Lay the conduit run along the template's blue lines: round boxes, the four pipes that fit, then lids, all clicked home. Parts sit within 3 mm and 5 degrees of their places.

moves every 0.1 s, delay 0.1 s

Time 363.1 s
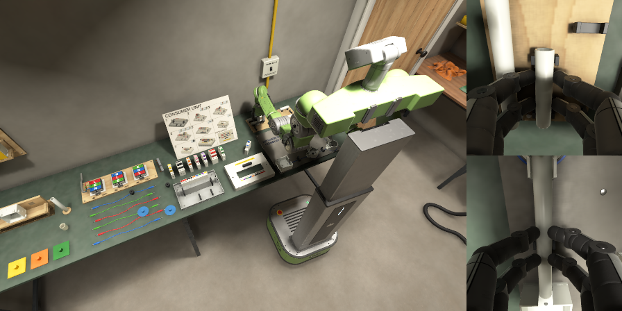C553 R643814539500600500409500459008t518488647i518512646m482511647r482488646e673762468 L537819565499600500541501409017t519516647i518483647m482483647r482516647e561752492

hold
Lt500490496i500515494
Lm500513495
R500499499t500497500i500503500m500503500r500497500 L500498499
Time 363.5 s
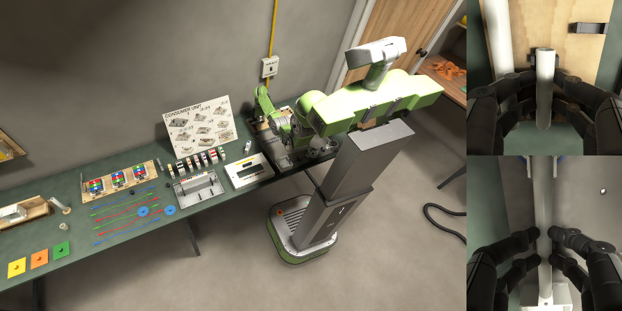C553 R643814539500600500409500459008t518488647i518512646m482512647r482488646e673762468 L537819565499600500541501409015t519515646i518485646m482485645r482515646e561752492

R500496499t500491500i500508500m500508500r500492500 L501489499
R500493499t500491500i500508500m500508500r500492500 L504480497
R500490499t500494500 L517474489
R500488499i500503500 L531473480
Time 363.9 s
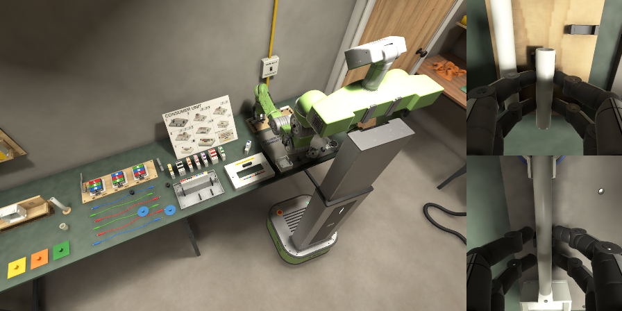C553 R643812539500600500409500459022t518480647i518518646m482519647r482482646e673761468 L539814565499600500541501409015t519515646i518485646m482485645r482515646e562751491

R500484501 L541478474
R498481506i500501500r500499500 L546485471
R492485522 L548490469499500499500
R488490537 L548493470
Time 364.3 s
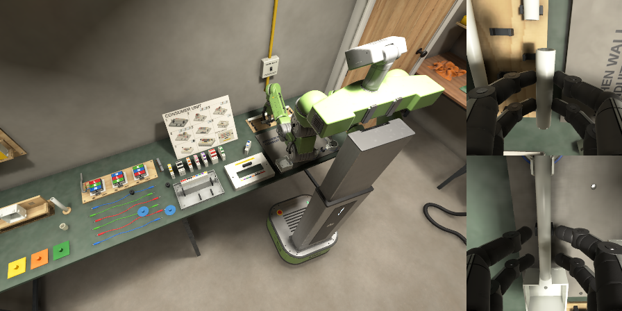C553 R642806541500600500409500459025t518479647i518520647m482520647r482480647e672759470 L556805554499600501541502409015t519515646i518485646m482485645r482515646e569751479

R498493545 L547496471
R514493544 L547498471e512502472
R530490536e496498517 L548499469e510502473
R543488528e500500510 L549498468e508501475
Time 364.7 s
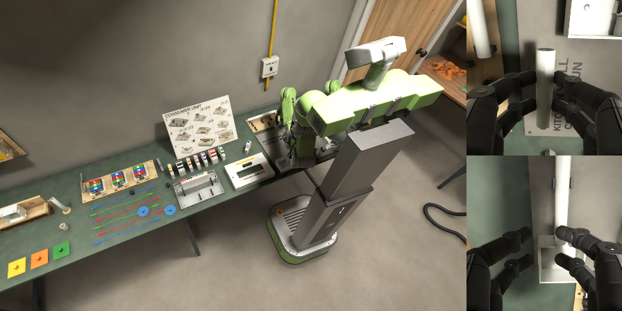C553 R644803560500600499409500459025t518479647i518520647m482520647r482479647e666757487 L577804542499600501541501409015t519515646i518485646m482485645r482515646e576751466

R549488522 L549498467e506504478
R550489520e503496511 L549499468e505504481
R549489520e504499509 L548501469e503501484
R548489520 L548501470e503503487
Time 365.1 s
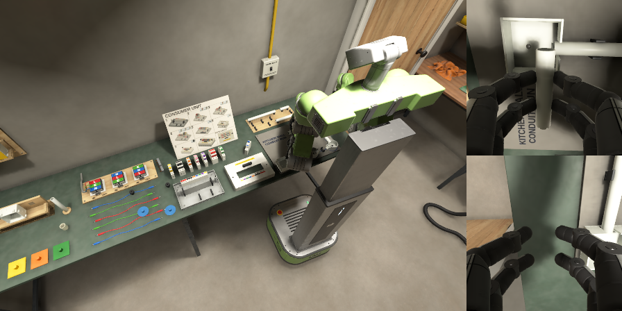C553 R664798570499600500409499459025t518479647i518520647m482520647r482479647e668755494 L598803529499600501541501409015t519515646i518485646m482485645r482515646e579753456

R546489519 L548501470e502503490
R541490516 L548501469
R530493511 L548501469
R518495506 L548503469e505501499
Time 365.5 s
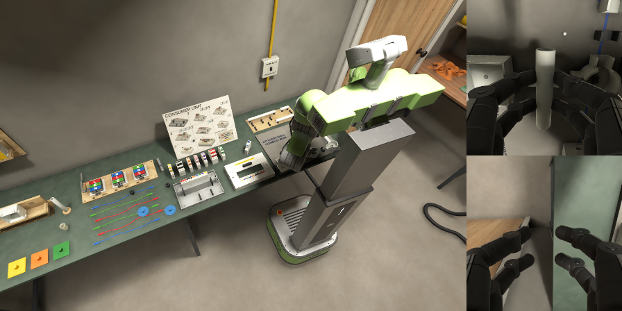C553 R683794578499600499409499459025t518479647i518520647m482520647r482479647e672751504 L618803517499600501541501409015t519515646i518485646m482485645r482515646e580753451

R508497502 L544505470e507503501
L539507473e508503502
L527508481
L515508489
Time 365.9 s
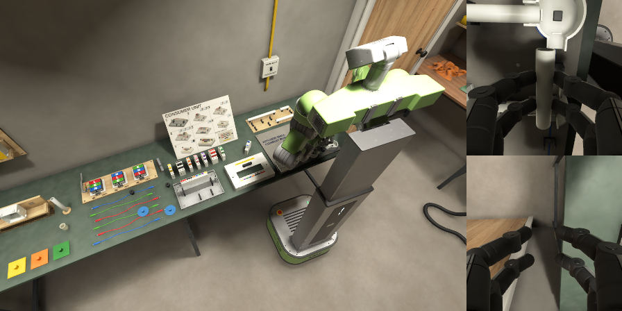C553 R686793579500600500409500459025t518479647i518520647m482520647r482479647e674750506 L636805506499600500541501409015t519515646i518485646m482485645r482515646e583753451

L506505496
L501502498
hold
hold
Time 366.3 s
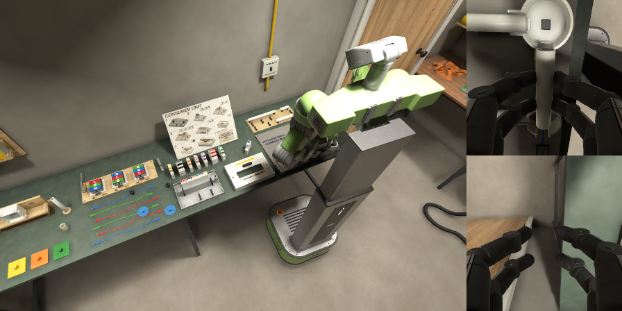C553 R686793580500600500409500459025t518479647i518520647m482520647r482479647e673750506 L639807504500600500541500409015t519515646i518485646m482485645r482515646e584754451

hold
hold
R499499498 L499500498
L498500498
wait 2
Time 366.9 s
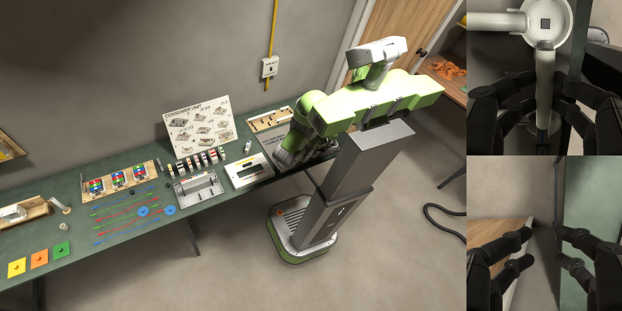C553 R686793579500600500409500459025t518479647i518520647m482520647r482479647e673750506 L638807504500600500541500409015t519515646i518485646m482485645r482515646e583754451

hold
L501506499
L501514499t500489496i500514495r500487495
L501518499
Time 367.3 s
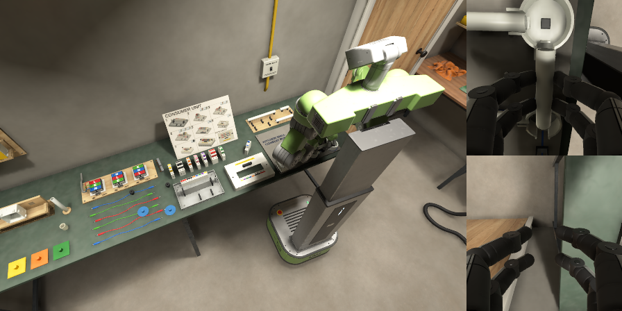C553 R686793579500600500409500459025t518479647i518520647m482520647r482479647e673750506 L639809504500600500541500409015t519515646i518485646m482485645r482515646e583755451

L500518499
L499514499
L499510499t500492497i500512496m500510497r500490497
Lt500497499i500504499m500503499r500496499
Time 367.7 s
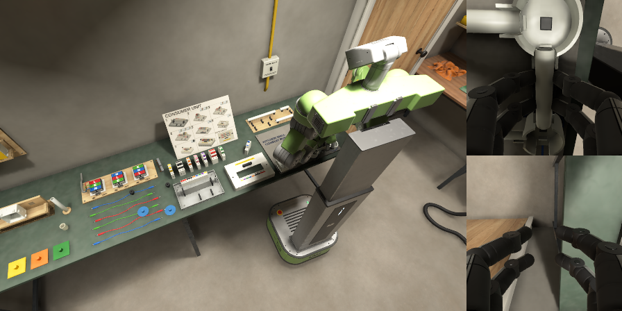C553 R686793579500600500409500459025t518479647i518520647m482520647r482479647e673750506 L639816504500600500541500409015t519515646i518485646m482485646r482515646e583757451

L500501498t500501500i500499500m500499500r500501500
Lt500501500i500499500r500501500
Lt500502500i500498500m500499500r500502500
Lt500502500i500498500m500498500r500502500
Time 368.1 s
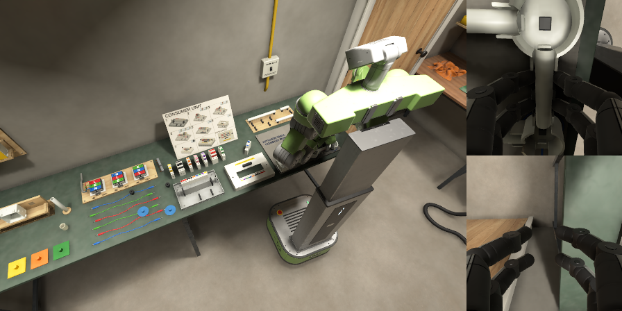C553 R686793579500600500409500459025t518479647i518520647m482520647r482479647e673750506 L639817504500600500541500409018t519517646i518483647m482483646r482517646e583758451

Lt500502500r500502500
Lt500502500i500498500
Lt500502500m500499500r500502500
Lm500498500
Lt500501500i500499500
Lt500501500
Lr500501500
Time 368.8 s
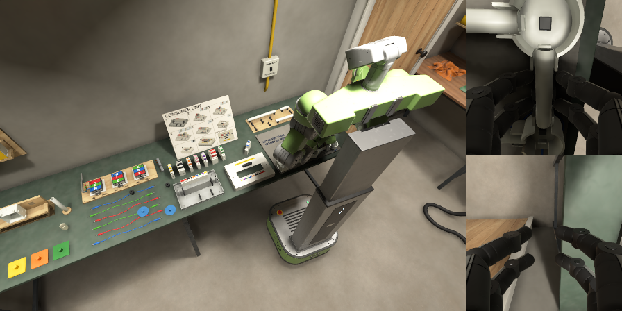C553 R686793579500600500409500459025t518479647i518520647m482520647r482479647e673750506 L639817504500600500541500409025t519521646i518480647m482479646r482520646e583758451

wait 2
L499494499
L499488499t500498500i500503500m500502500r500498500
L499486499t500496500i500505500m500504500r500496500
L498489498t500496500i500505500
